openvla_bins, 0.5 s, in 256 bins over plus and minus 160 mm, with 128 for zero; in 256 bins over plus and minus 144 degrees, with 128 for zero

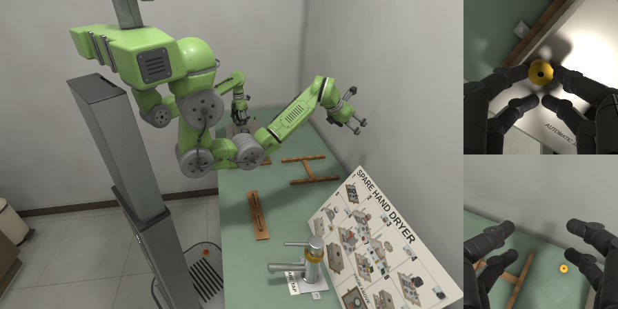R 454 -115 945, 67 35 65, 47 48 -74, 54, tips 18 -35 147, 18 35 146, -18 35 146, -18 -35 147. L 50 -182 1423, 8 82 57, 72 35 -60, 22, tips 19 18 146, 18 -19 146, -18 -9 146, -18 9 145. Base. Camera 807, -8 -81 -58

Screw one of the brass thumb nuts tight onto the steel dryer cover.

128 128 128 128 128 128 109 128 128 128 128 128 128 128 128 128 128 128 128 124 124 135 131 153 146 8 128 114 121 128 146 117 128 145 117 128 110 117 128 128 128
